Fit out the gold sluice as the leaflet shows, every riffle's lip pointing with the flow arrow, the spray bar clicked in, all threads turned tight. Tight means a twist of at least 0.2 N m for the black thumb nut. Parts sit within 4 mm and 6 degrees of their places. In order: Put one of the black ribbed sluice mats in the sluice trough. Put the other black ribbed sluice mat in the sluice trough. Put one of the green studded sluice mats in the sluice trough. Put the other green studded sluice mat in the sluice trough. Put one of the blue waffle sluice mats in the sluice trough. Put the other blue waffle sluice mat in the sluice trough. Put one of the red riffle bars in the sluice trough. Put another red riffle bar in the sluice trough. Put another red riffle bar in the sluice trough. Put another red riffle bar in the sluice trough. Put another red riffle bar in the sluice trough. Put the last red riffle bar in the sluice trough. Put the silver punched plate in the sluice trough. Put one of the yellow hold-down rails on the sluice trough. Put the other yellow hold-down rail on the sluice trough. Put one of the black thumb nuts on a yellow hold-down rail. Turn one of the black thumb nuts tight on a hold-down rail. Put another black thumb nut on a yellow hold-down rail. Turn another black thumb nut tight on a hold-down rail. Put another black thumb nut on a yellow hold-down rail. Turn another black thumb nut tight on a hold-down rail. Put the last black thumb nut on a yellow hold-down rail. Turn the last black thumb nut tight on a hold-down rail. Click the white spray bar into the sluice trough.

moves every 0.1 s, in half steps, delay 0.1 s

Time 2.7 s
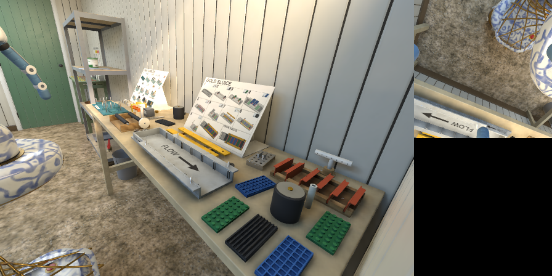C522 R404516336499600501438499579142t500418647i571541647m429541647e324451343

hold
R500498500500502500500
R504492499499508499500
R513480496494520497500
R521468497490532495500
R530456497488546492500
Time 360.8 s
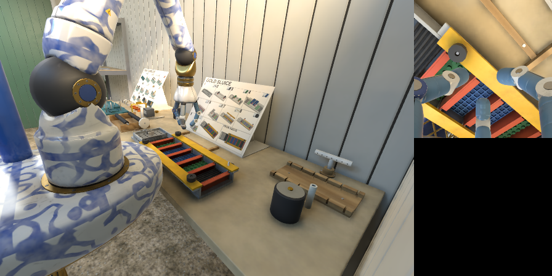C522 R482554429498600502586503449036t500474646i523513646m477513646e459436374

R566500447498406504500
R563500447497404506500e549508471
R561502449498404504500
R563504447497404503500
R561508449496404504500
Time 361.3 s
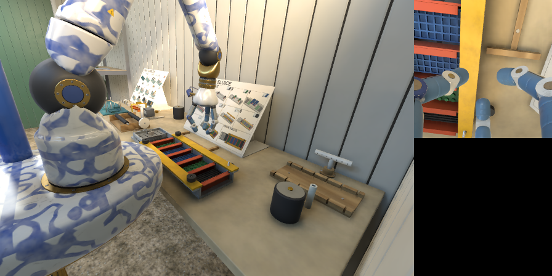C522 R499554415493600498593507535037t500474646i523513646m477513646e471437366

R561516449494404503500
R563524447496406501500
R561538449496406501500
R559550448494408500500
R545552461494426500500
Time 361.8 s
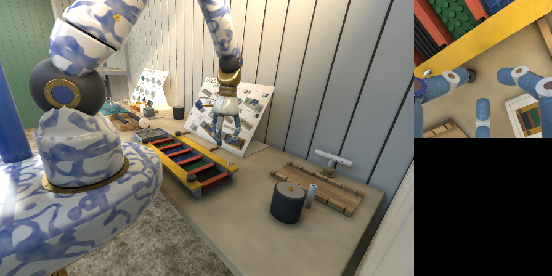C522 R516560400496599490531511594037t500474646i523513646m477513646e483442360

R531546474496450498500
R513526488497474497500
R503508497
hold
hold
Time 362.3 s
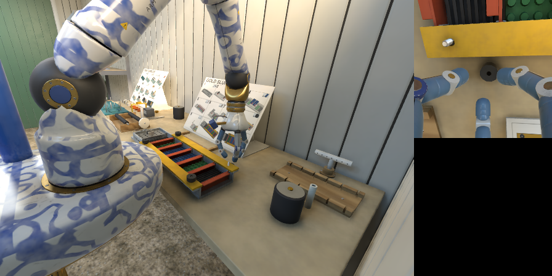C522 R523569394501599486491514599037t500474646i523513646m477513646e490447360

R497518503500498500500
R494538503500496500500
R496542501
R497536500
R499520501
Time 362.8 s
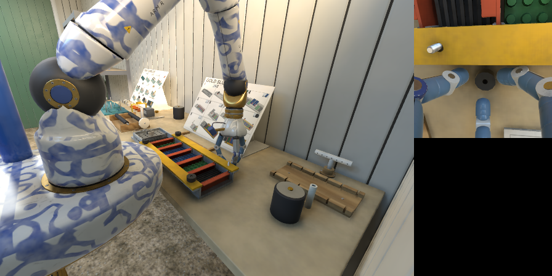C522 R523575395501599486489514598037t500474646i523513646m477513646e493450363

hold
hold
hold
Rt500505500i496498500m504497500
Rt500510500i491495500m509495500
Rt500511500i491494500m510494500
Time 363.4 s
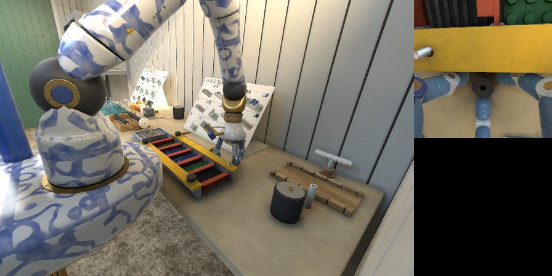C522 R523578395501599486489514598035t500475646i522513646m478513646e494451364

Rt500501500i499499500m502499500
Rt500504498i494497497m506496497
Rt500509495i488493493m512493493
Rt500513494i484491491m516491491
hold
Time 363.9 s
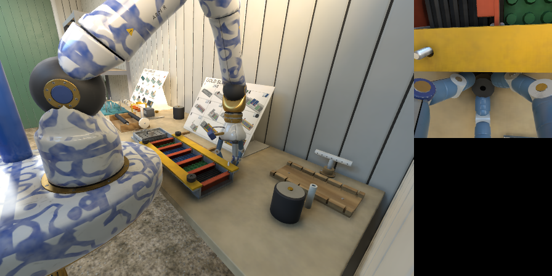C522 R523578395501599486489514598021t500482646i516509646m484509646e494451364

Rt500511495i486492492
hold
hold
R500474500500490500500
R500444497500476500500e479470468
R499414496500448500500
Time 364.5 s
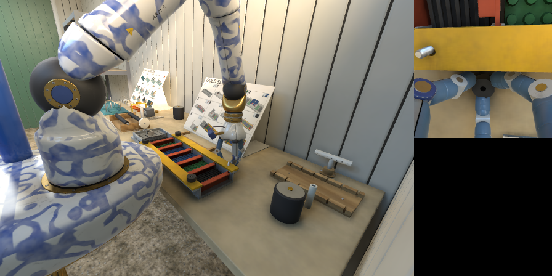C522 R523576395502599486486514598020t500482646i516509645m484509646e493450363

R499398493500420500500
R496396487499406501500
R494408476499402501500
R488440449499402501500
R483476429499406501500
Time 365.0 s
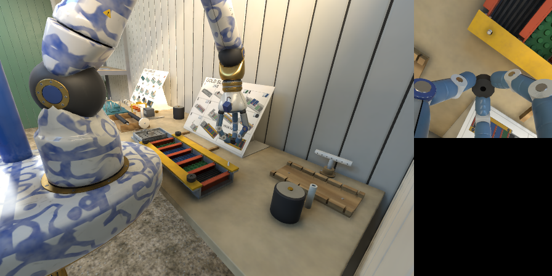C522 R522551392511599491426514565020t500482646i516509645m484509646e479437348

R485518440499424501500
R491544467500444500500
R498534489500470500500
R499512496
hold
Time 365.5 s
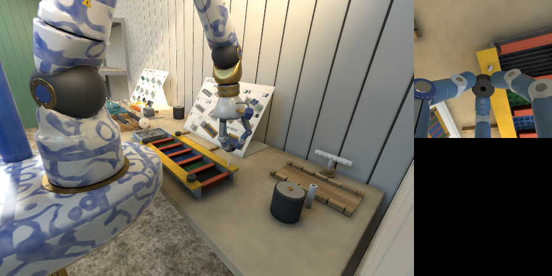C522 R519554380514599498401514510020t500482646i516509645m484509646e473434339

hold
hold
hold
R500512497501500507500
R502524496501500516500
R502528496502500520500
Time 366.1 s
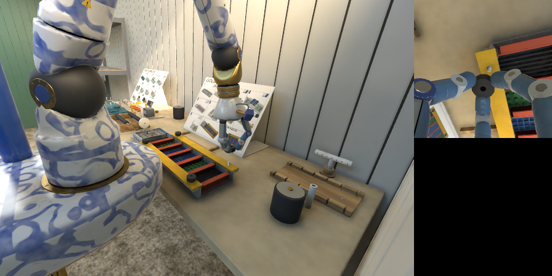C522 R519555379512599498401512510020t500482646i516509645m484509646e475435338

R499526496502500517500
R499520499503500509500
R500516500
R500512500
R499510501
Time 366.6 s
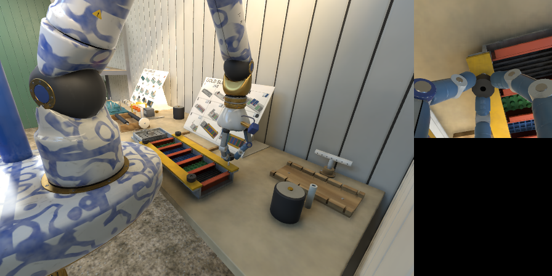C522 R519562379500600500401500510020t500482646i516509645m484509646e484440335

R499508501
R500508500
hold
hold
R501504501
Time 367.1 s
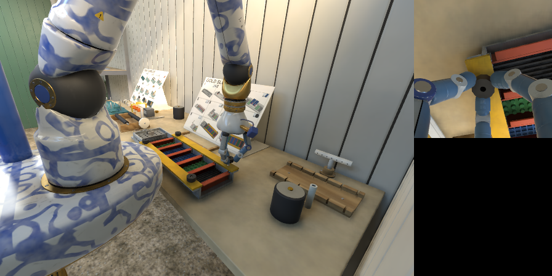C522 R519564379500600500400500510020t500482646i516509645m484509646e486441336

hold
R500504503
hold
R499504501
R497504500
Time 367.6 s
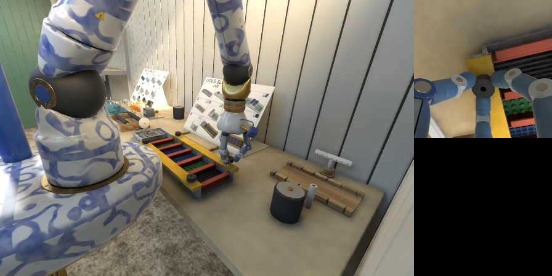C522 R519564379500600500401500510019t500483646i516509645m485509645e486441336

R497504497
hold
R500504497
hold
R501504499
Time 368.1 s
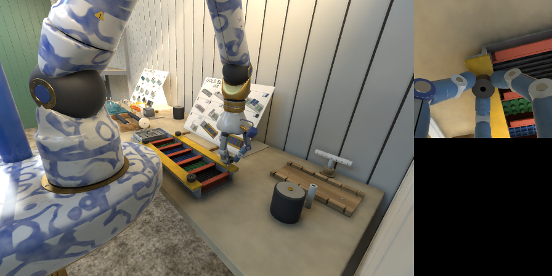C522 R519564379501600500400501510019t500482646i516509645m485509645e486441336

R503504500
hold
R501504501
hold
R499504499
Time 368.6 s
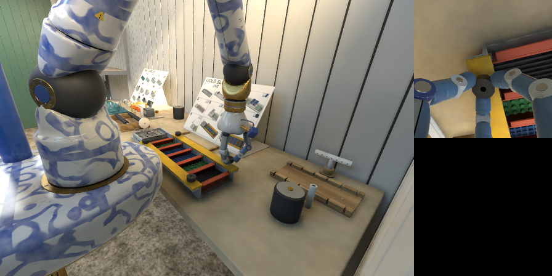C522 R519564379500600500400500510019t500483646i516509645m485509645e486441336

hold
hold
R500492500
R500482500
R500476500
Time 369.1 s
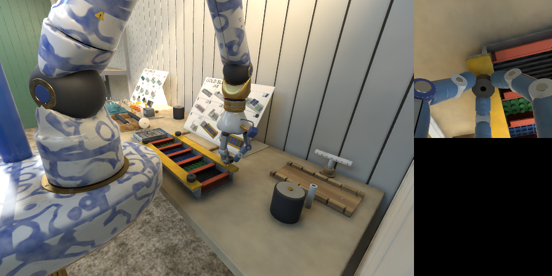C522 R519563379500600500401500510020t500482646i516509645m485509646e485441336

R499474501
R500474500
R500476500
R500486500
hold
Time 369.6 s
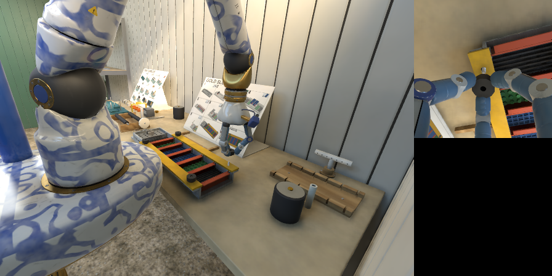C522 R519557379501600500401501510020t500482646i516509645m485509646e481438335

hold
hold
R500518500
R500536500
R500534500499500501500
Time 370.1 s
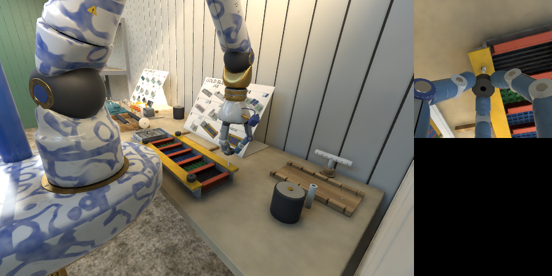C522 R519558379500600500401500510020t500482646i516509645m485509646e481438335

R499520501
R499510501
R499508501
R499510501i486493493m513491492
R500510500
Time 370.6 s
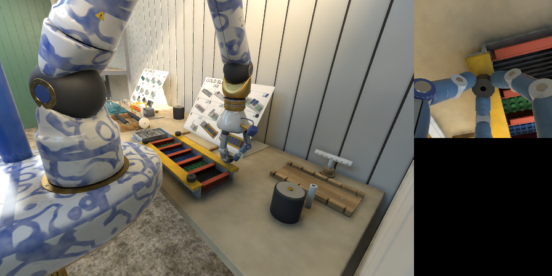C522 R519563380500600500401500510020t500483646i516509645m485509646e486441336

hold
R500504500
hold
Rm515493493
R500500500
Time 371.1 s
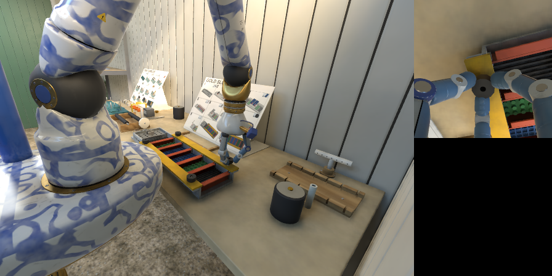C522 R519565380500600500401500510020t500482646i515509645m484508645e487441337

R500504500
R500510500
hold
R499502499
hold
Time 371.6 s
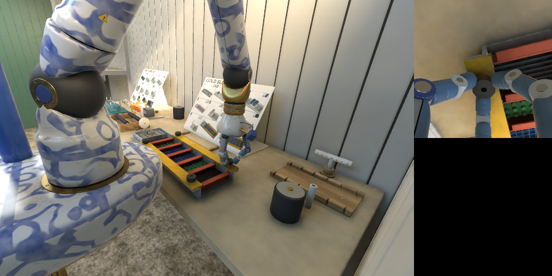C522 R519566380500600500401500510020t500483645i516510645m484509646e487442337

hold
R499502499500546500500
R499502499500594500500
R500500500501610501500i487491493m515491491
R501500499501612501500
R500502500500612500500
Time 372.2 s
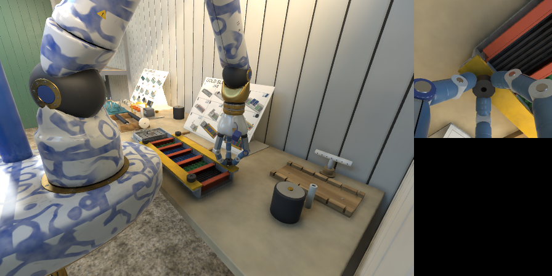C522 R519566380500600500420500560020t500483645i516509646m484510646e485440342

R500502500500612500500e489494524
R501500499501612501500
R501500499501610501500i485493492m513490492
R500502500500610500500
R500500500500612500500
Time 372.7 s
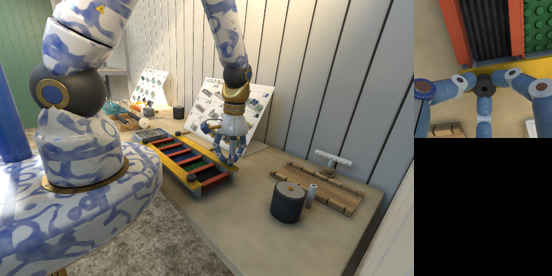C522 R518566380500600500513500599020t500483645i517509646m485510645e481438349

R501500499501612499500
R503502500501610499500
R503500500500610500500
R503500500500610500500t501510495i484494492
R504500499501610499500
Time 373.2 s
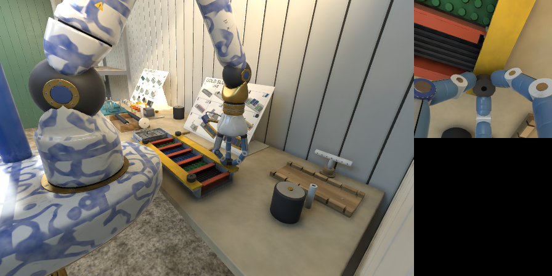C522 R518566380500600500593501538020t500483645i517509646m485510645e478438356

R503500497501610499500
R503500497501610499500t501511495m512491493
R503500497500612500500
R503500497500612500500
R503500497500610497500
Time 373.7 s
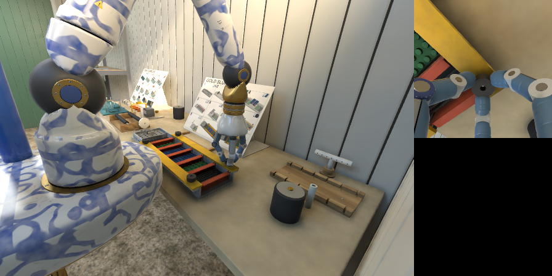C522 R518566380499600500579501439020t500482645i516508645m485508645e474438363

R503500497500610497500
R503500497500612500500t501512495i486495494m514493493
R503500497500612500500e491504522
R503500497499610499500
R502500496499612499500t501512495i488493494m516493492
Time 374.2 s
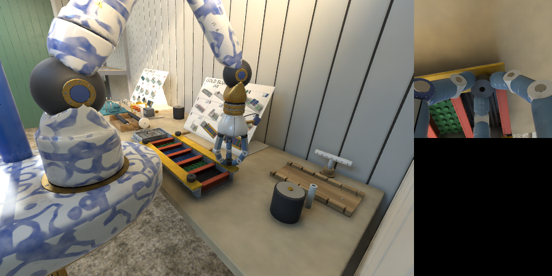C522 R518566380500600501486500401020t500482645i514509646m483508646e471439370

R502500496500604500500
R503500497500564500500
R503500497499524499500
Rt501511495i488492493
hold
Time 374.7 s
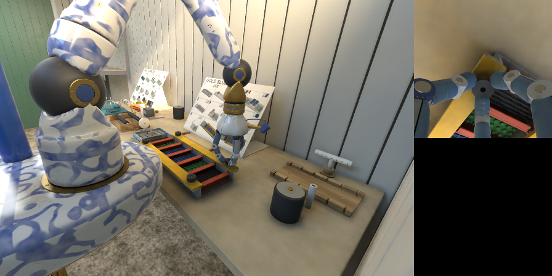C522 R518566380500600500425500434020t500483645i514510646m483509646e468440375

R502500496500498500500t500508497i491493495m513494494
Rt500503499i497498498m504498498
Rt500499500i500501500m499500500
Ri501501500m499501500
Rt500498500i502501500m499501500
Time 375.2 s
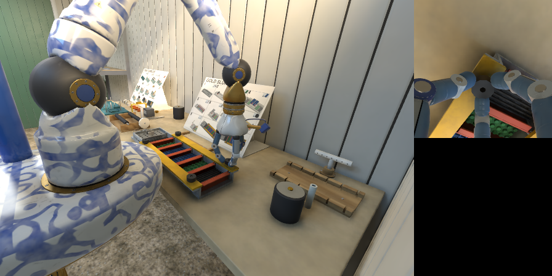C522 R518566380500600500424500435022t500482646i515510646m481509647e468440375

Rt500498500i503501500
Rt500497499m499501499
Ri502501500m499502499
Rt500499500
Rm500501500
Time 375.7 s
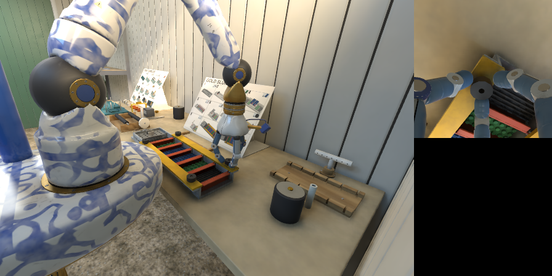C522 R519566380500600500425500434029t500478645i518512646m479511646e468440375

R500500500500492500500t500499501i502501500
R500500500500454500500t500498501
R500500500499414501500i502500501
R500500500499396501500i502500500
R500500500500392500500
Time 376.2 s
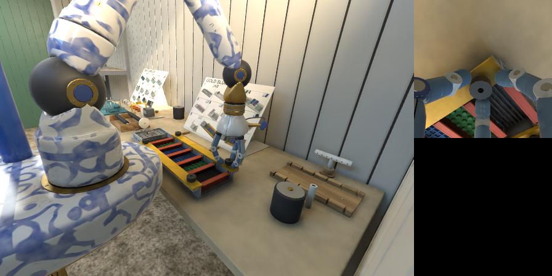C522 R519566380500600500460500408032t500476646i520513647m479512646e469439373

R500500500500392500500t500499500
R500498500499392501500
R500498500499392501500
R500500500500394500500
R500500500500394500500
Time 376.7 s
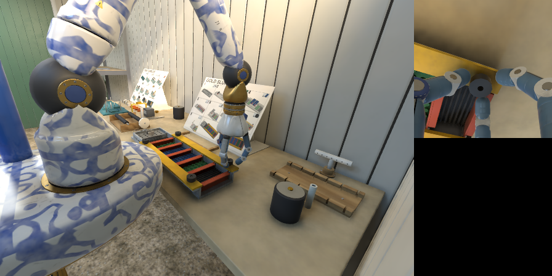C522 R519566380500600500557500418033t500475646i521513646m479512646e473438366

R500500500499392501500
R500500500499392501500
R500500500500392500500
R500500500500392500500
R499500501499394501500
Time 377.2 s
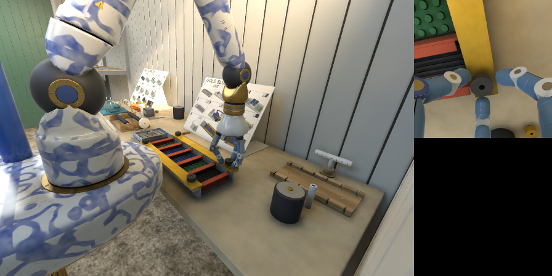C522 R519566380501600500600499507033t500475646i521513646m479512646e476437359

R500500500499394501500
R500500500500392500500
R500498500500392500500
R500498500499392501500
R500500500499392501500
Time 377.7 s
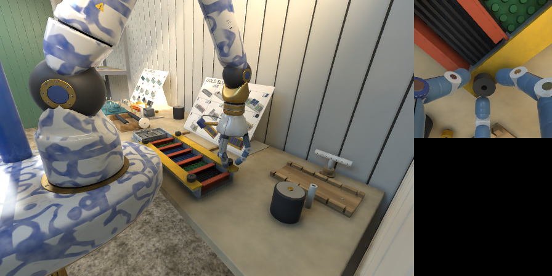C522 R519566380500600500546500589033t500475646i521513646m479512646e479438353

R500500500500394500500
R500500500500392500500e515506467
R499500499500392500500
R500500500500394500500
R499500501500394500500
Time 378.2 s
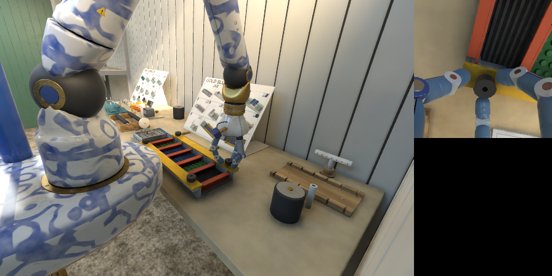C522 R519566380500600500449500586033t500475646i521513646m479512646e483439345

R499500501500392500500
R500500500499392499500
R500500500499392499500
R500500500500400500500t500502500i499499500m502499500
R500500500500438500500t500504500i494496500m504498500
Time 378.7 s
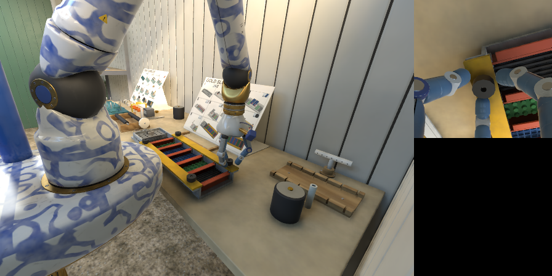C522 R519566380500600500400500502033t500475646i521513646m479512646e488442337

R500500500500478500500t500504500i495497500
Rt500504500m504498500
Rt500504500i496498500m504498500
Rt500504500i501500500m500501500
Rt500502499i496498498m504498498
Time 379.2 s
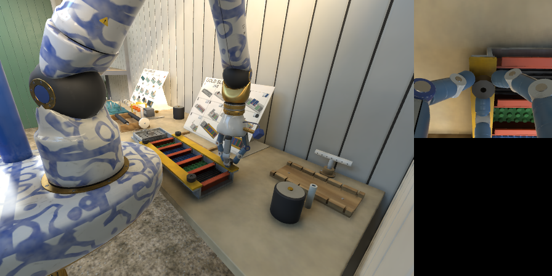C522 R519566380500600500401500483023t500482647i517510647m482510647e489443335

Rt500506497i490494495m510494495
Rt500507496i488493494m512493494
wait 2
R500498500500546500500i490495495
R500498500501592499500
R500498500501606499500t500507496i489495494m512493494
R500498500501608501500t500509496i487494493m513492493
